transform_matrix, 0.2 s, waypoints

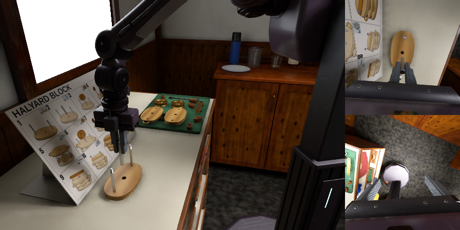R 457 -164 1242, 0 0 -100, 0 -100 0, 110. L -72 652 985, 0 -1 -100, -41 -91 0, 11. Base. Camera -689 613 1371, 89 -16 -42, -18 -98 0
right matrix: 1.000 -0.001 -0.003 0.457 -0.001 -1.000 -0.001 -0.164 -0.003 0.001 -1.000 1.242; gripper: 0.110
left matrix: 0.914 -0.406 0.005 -0.072 -0.406 -0.914 -0.006 0.652 0.007 0.004 -1.000 0.985; gripper: 0.011
base: 0.000 0.000 0.000

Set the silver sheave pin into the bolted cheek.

right matrix: 1.000 -0.001 -0.001 0.457 -0.001 -1.000 0.000 -0.165 -0.001 0.000 -1.000 1.242
left matrix: 0.914 -0.405 0.003 -0.072 -0.405 -0.914 -0.003 0.651 0.004 0.002 -1.000 0.962; gripper: 0.000
